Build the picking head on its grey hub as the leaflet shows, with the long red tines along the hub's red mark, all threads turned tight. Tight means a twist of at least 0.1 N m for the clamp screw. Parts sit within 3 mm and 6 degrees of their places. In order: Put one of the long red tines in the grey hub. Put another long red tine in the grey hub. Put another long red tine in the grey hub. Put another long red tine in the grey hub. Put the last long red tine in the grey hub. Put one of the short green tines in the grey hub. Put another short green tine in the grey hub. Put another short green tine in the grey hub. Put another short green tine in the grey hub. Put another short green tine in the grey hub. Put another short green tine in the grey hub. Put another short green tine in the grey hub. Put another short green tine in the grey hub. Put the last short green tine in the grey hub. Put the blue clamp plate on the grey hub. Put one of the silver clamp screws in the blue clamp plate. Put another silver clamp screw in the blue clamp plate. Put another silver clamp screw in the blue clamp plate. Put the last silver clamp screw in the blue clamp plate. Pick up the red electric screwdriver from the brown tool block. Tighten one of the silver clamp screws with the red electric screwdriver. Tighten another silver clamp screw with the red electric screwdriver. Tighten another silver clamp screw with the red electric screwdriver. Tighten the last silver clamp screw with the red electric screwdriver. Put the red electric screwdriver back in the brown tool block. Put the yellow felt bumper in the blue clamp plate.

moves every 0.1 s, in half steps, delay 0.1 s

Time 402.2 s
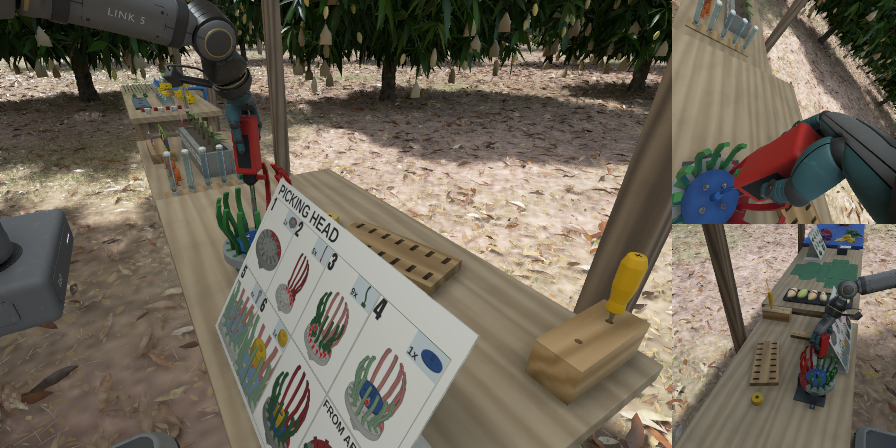C528 R456547423497600499531501595035t509515604i520562605m504563605e394484347

R496534501502532501500
R500532500
R502522500
hold
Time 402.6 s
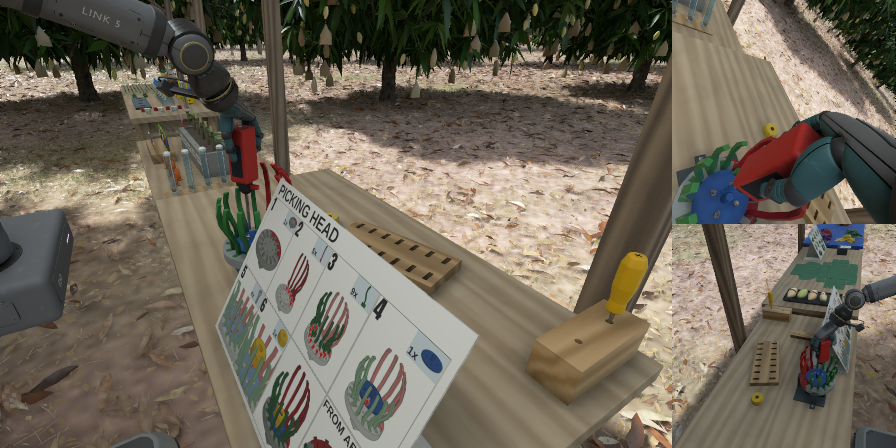C528 R455553423497600501548501587036t510514604i520562605m504563605e391482349

hold
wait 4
R501496498
hold
hold
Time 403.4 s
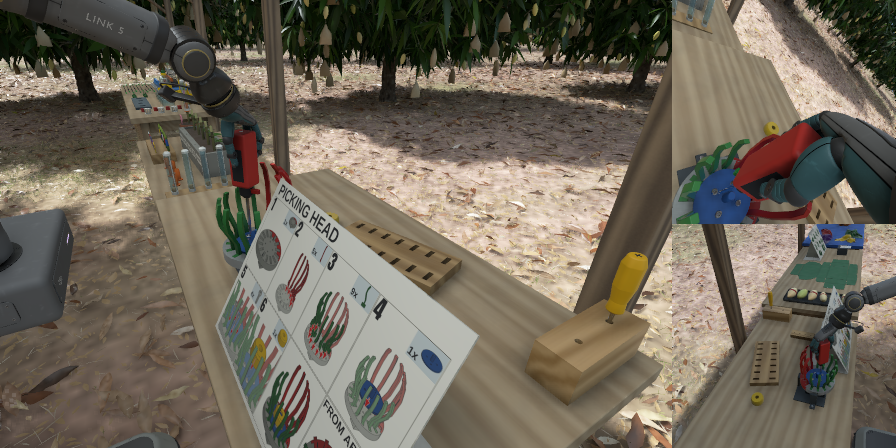C528 R456554423497600501548501588036t510514604i520562605m504563605e391482349

hold
R499498502
R495500503
R493502506
R493502504
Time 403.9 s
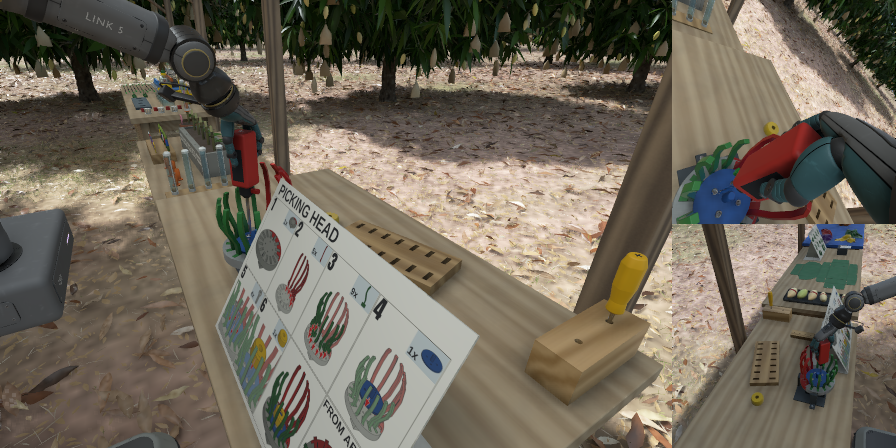C528 R455554423497600501548501588036t510514604i520562605m504563605e391482349

R495504503
R496506501
R500506500
R500506500
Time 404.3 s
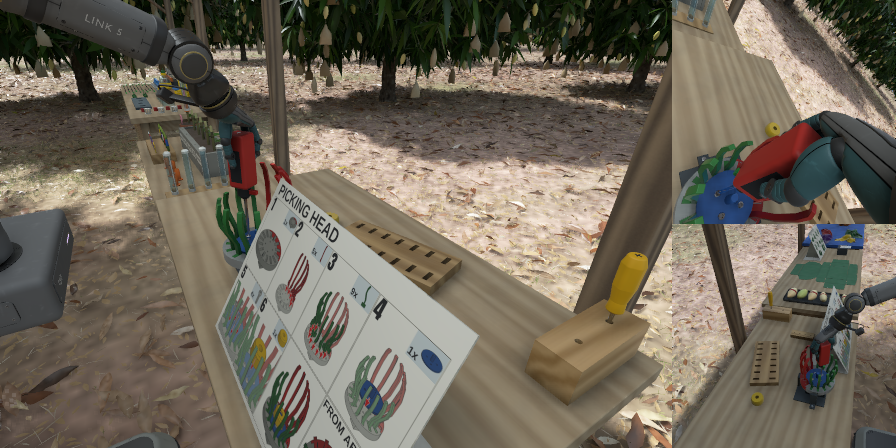C528 R454555424497600501548501588036t510514604i520562605m504563605e391482349

R502504500
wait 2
R500506500
R500510500
R500514498
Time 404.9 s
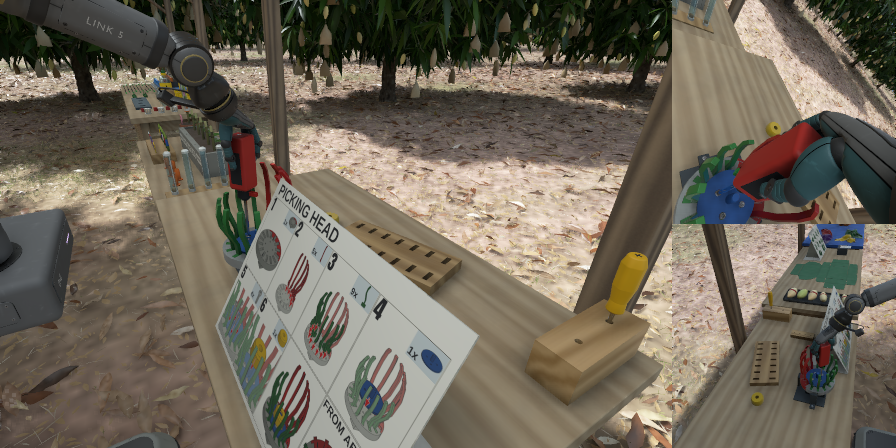C528 R454556424497600501548501588036t510514604i520562605m504563605e392482349

R500518498
hold
hold
Rt506539485m500481493
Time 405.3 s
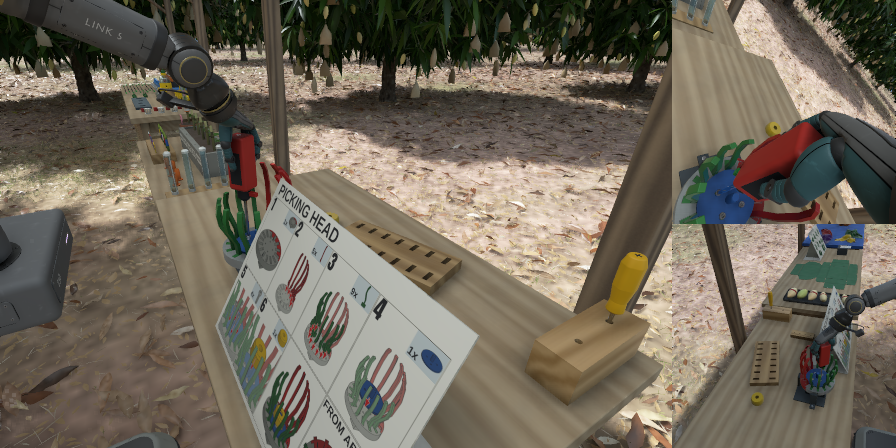C528 R454556424497600501548500588035t510514604i520561605m504563605e392482349

R500516500
hold
hold
hold
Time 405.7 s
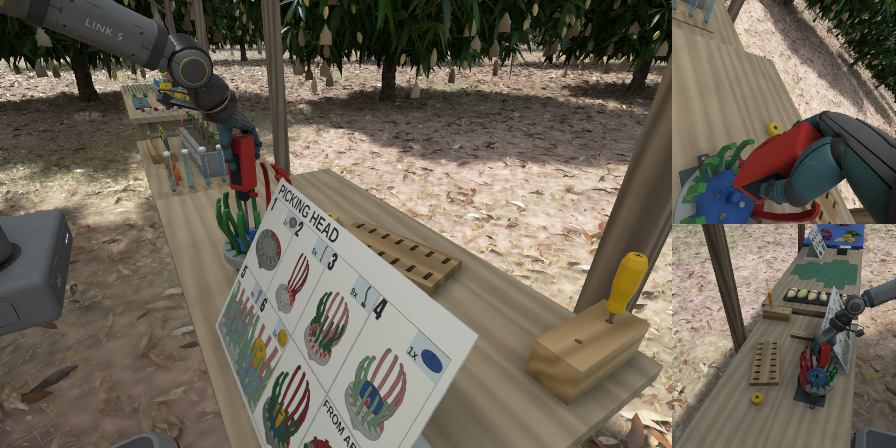C528 R454556424497600501548500588035t510514604i520561605m505563605e392482349

hold
hold
hold
hold
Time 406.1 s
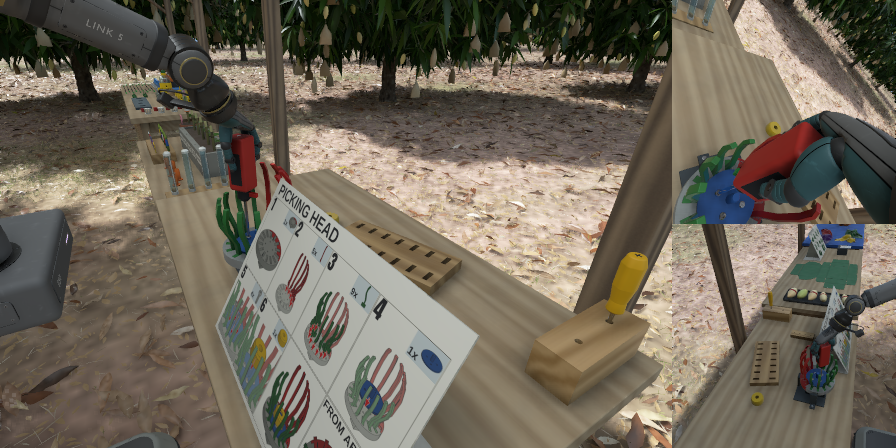C528 R454557424497600501548500588035t510514604i520561605m505563605e392482349

hold
hold
hold
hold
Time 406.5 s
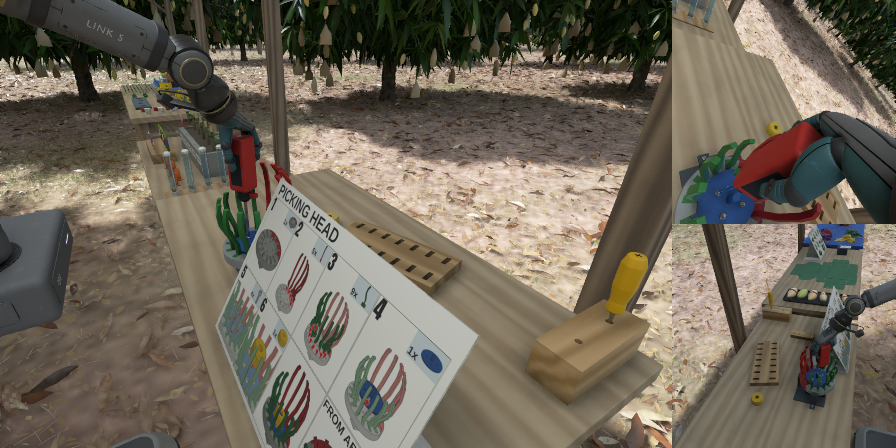C528 R454557424497600501548500588035t510514604i520561605m505563605e392482349

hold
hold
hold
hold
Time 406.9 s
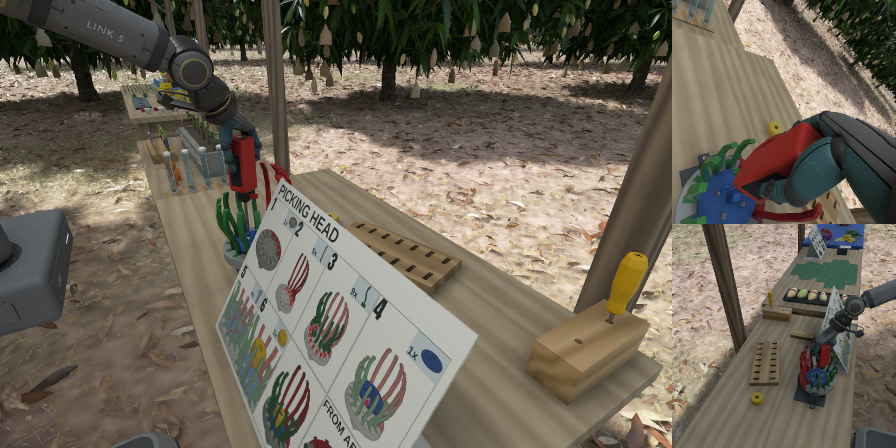C528 R454557424497600501548500588035t510514604i520561605m505563605e392482349

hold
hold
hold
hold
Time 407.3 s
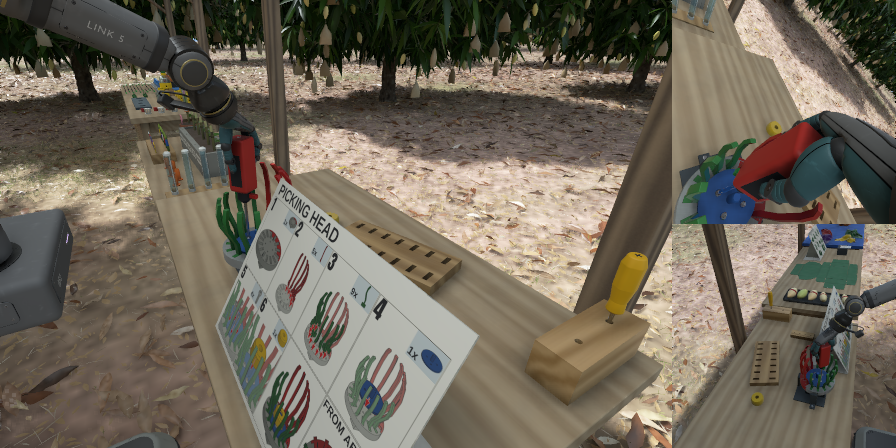C528 R454557424497600501548500588035t510514604i520561605m505563605e392482349

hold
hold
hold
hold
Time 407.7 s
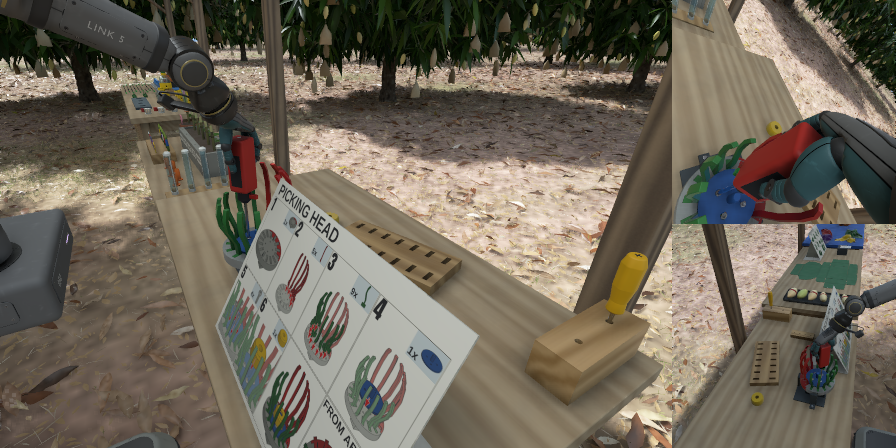C528 R454557424497600501548500588035t510514604i520561605m505563605e392482349

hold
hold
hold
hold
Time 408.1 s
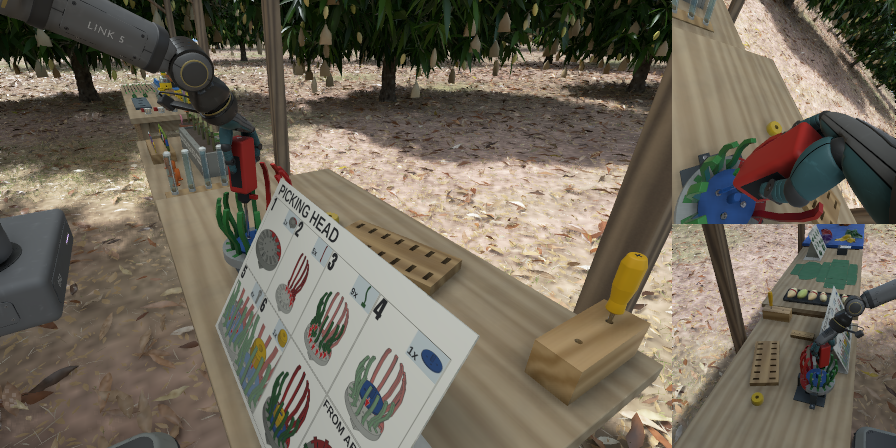C528 R454557424497600501548500588035t510514604i520561605m505563605e392482349

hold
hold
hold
Rt513538486i497482495m498478493
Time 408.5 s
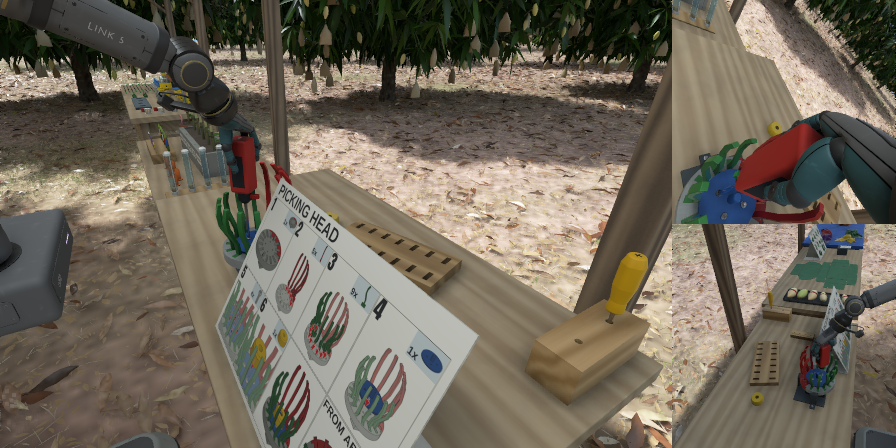C528 R454557424497600502547500588035t504515603i521561605m507565605e393483349

hold
Rt516538486m498477492
R502504500498502499500
R502498500498500499500
